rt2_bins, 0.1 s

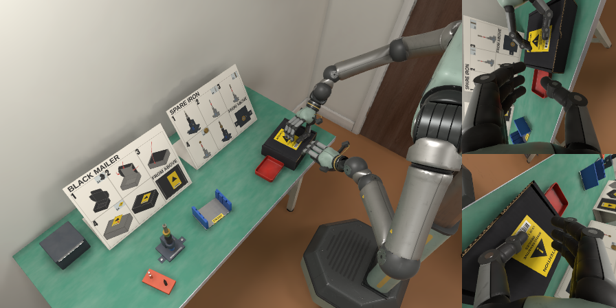R 503 -16 96, 9 71 -70, 57 54 62, 38, tips 0 -28 144, 23 27 146, 0 28 146, -23 28 146. L 384 86 167, 74 -35 -58, -63 -7 -77, 25, tips 0 11 145, 23 -29 147, 0 -31 146, -23 -29 147. Base. Camera 175 975 1232, 35 -52 -78, -83 -56 0

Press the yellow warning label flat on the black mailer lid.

0 134 124 128 128 128 128 152 128 128 128 128 128 128 128 128 128 128 128 128 128 128 128 128 128 128 205 128 128 128 128 128 128 128 128 128 128 128 128 128 128 128
